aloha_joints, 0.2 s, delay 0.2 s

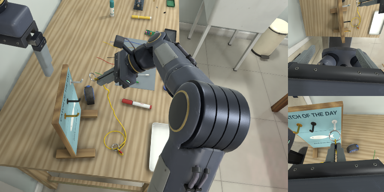R joints -15 42 -10 78 38 73 71, 513 4 1056, -18 74 -65, 97 22 -1, 4. L joints -44 10 -9 75 -15 106 32, 360 115 1269, 0 0 -100, 0 -100 0, 110. Torso joints 529. Camera 124 -135 1589, 56 -1 -83, 15 -98 11
[-0.766, 0.182, -0.151, 1.308, -0.267, 1.850, 0.565, 1.00, -0.266, 0.731, -0.173, 1.359, 0.667, 1.270, 1.237, 0.04, 0.529]

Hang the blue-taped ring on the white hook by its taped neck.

[-0.766, 0.182, -0.151, 1.309, -0.267, 1.850, 0.566, 1.00, -0.286, 0.748, -0.159, 1.381, 0.684, 1.220, 1.233, 0.00, 0.529]
